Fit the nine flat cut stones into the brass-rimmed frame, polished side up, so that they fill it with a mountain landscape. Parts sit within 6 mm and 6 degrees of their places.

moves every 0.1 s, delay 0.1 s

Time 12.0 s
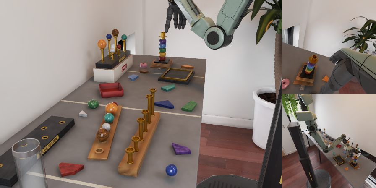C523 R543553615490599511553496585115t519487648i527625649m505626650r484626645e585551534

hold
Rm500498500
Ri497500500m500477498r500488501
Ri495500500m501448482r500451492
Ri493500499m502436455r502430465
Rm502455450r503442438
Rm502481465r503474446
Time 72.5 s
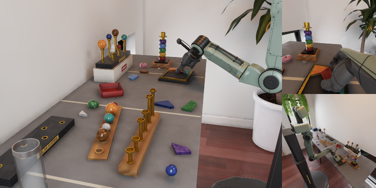C523 R555605591457584533549490587033t521520649i519590650m508554576r487552568e633586493

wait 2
Rt500506499i500495499
Rt499500500i500499500
Rt500499500i500501500
hold
Rt500499500i500501500
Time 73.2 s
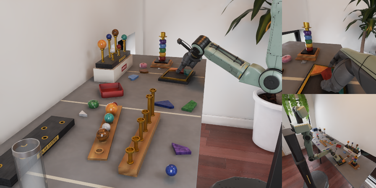C523 R556605591457584533549490587035t521518649i519591650m508554576r487552568e634586493

Ri500502500
Rt500497500i500504500
Rt500496500
Ri500501500
R499500500500500499500t499496500
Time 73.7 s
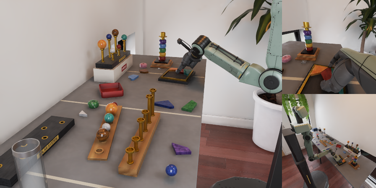C523 R556605591457584533549491587039t521517649i519595650m508554576r487552568e633586493

R500500501
R501501504t499497500
R501501505t499498500
hold
R500500501t499501500
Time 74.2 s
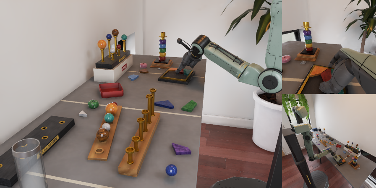C523 R556605593458584533549491587043t521512649i519594650m508554576r487552568e633586494

R499499499t498502500
R499495499t498503500
R499489499
R500489500t500503500i500501500m500499506r500498505
R500494500t500503500m500499507r500499506
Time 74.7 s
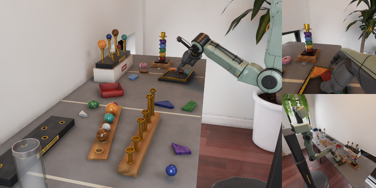C523 R556602592458584533549490587041t519514649i519594650m508554576r487552568e632586494

Rm500500507r500499506
Rm500500507r500499506
Rm500499506r500498505
Rm500499505r500498504
hold
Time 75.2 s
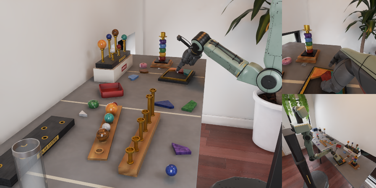C523 R556601592458584533549490587038t519517649i519595650m508553588r487549578e632586494

hold
R498490500500499500500t500503500i500496500r500500501
R493481499499495500500i500497500
R481482496498487499500t501507499i501493499m500500498r500500498
R469488495498480498500t500502500i500499500m499500500r500500501
R460493494498474497500t500502500i500497500r500500501
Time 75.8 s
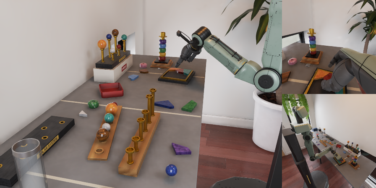C523 R551595591456585528540491591032t520520649i520591650m508552589r487548579e629586496

R455496492497471496500t500499500i500502500m500500501r500500501
R453497492498470496500i500501500
R452499492498469497500
R452500492498469497500
R452502492499470496500
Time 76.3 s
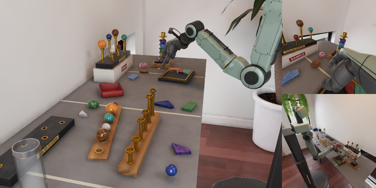C523 R527593586455589499487494599031t520521648i520591650m508552589r487548580e618585506

R452505491500470496500
R452507490500470496500
R456509491501472497500
R460511492501475498500
R467513493501480498500
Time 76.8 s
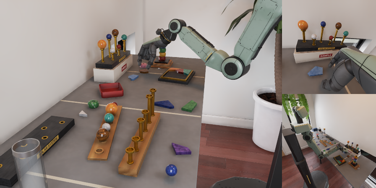C523 R502596580470593478435497576031t520521648i520591650m508552589r487548580e601580521

R474513494501484498500
R482513496500489499500
R489512497500494500500
R496508498500497500500
hold
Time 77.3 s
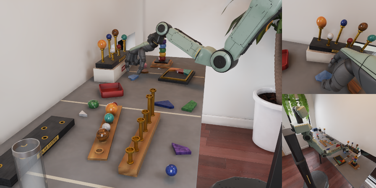C523 R489603577480594472417499556031t520521648i520591650m508552589r487548580e592575527

R500500500
hold
hold
hold
R501508500
R501515500
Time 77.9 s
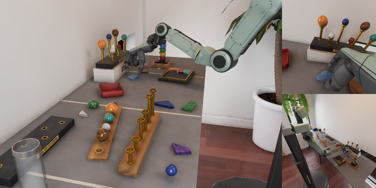C523 R489604577480594472417499555031t520521648i520591650m508552589r487548580e592575527

R500514500500501500500
R500510501
R500505500
hold
hold
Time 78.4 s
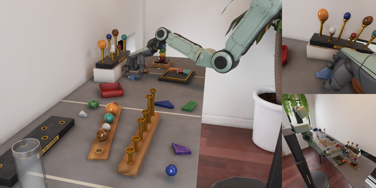C523 R489609577480594472417499556031t520521648i520591650m508552589r487548580e593575526

hold
Rt499499500
Rt499499501
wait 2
Rt499501500i500499500
Rt499505500i499495500
Ri500492500
Rt499506499i500494500
Rt499506499i500495500
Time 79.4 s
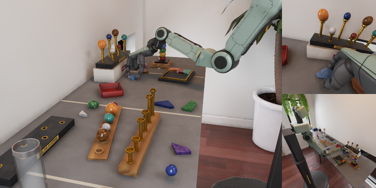C523 R489609577480594472417500556027t520523649i520586650m508552589r487548580e593575526

Ri500495500
Ri500497499
Rt500507499i501494499m500500497r500500497
Rt500511498i501491498m500500496r500500496
hold
Rt500512498i501490498m500500496r500500496
Rm500500496
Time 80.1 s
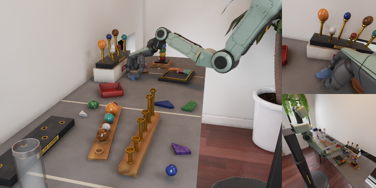C523 R489609577480594472417500556023t520525649i520583650m508552586r487548576e593575526

Rm500500496r500500497
R500500500m500500496r500501497
R502490501
R506478501501502501500t500509498i501492498m500500496r500501497
R519471503502508502500t501508499i501493499r500501497
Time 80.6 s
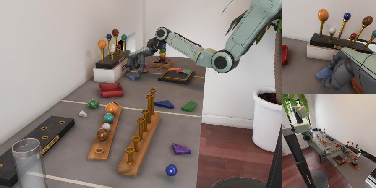C523 R490608577480594472417500556023t520526649i520583650m508553580r487549571e593575526

R535470505502514503500t501507499i501494499m500501498r500501498
R547475507502518504500t501508499i501493499r500502499
R554483508503521503500t500509498i501491498m500501499r500501499
R557491508504523503500t500510498i501490498
R557497508505523503500t501511498
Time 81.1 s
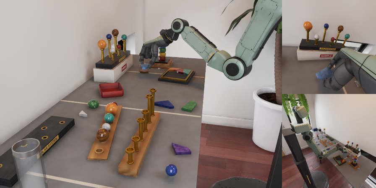C523 R509594581468593483436492576023t520526649i520583650m508554576r487551568e607582517

R554503507504521502500
R549506507504520501500
R541509506504517500500
R532511505503513500500
R521512503502509500500
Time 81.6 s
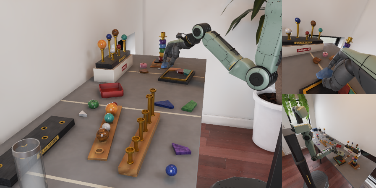C523 R537595586462592505470483594023t520526648i520583650m508554576r487551568e625586500

R512511502502505500500
R506507501
R502503500500501499500
hold
hold
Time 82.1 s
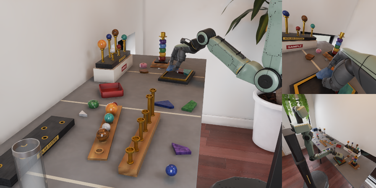C523 R543599587462592511479480596023t520526648i520583650m508554576r487551568e630586495

hold
R500503499500501500500
R500506499
R500509499
R500510500
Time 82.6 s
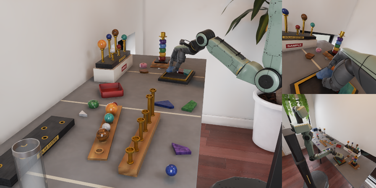C523 R543601587463592511480480596023t520526648i520583650m508554576r487551568e631586495

R500507500
R500503500
R500502501
R500501503
R500500503
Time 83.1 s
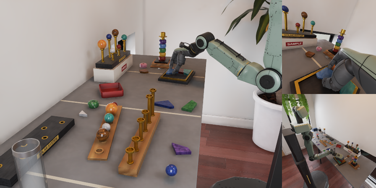C523 R543604587462592511480481596023t520526648i520583650m508554576r487551568e631586494

R500500503
hold
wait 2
R500501500t501505499i501495499
Rt500499500i500499500
Ri500501500
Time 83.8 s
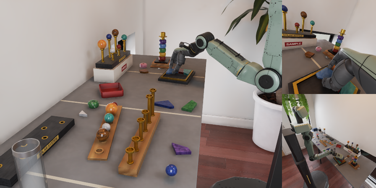C523 R543604588463592511480480596023t520526648i520583650m508554576r487551568e631586494

hold
Rt500499500i500501500
Rt500498500
Rt500495500i500502500
hold
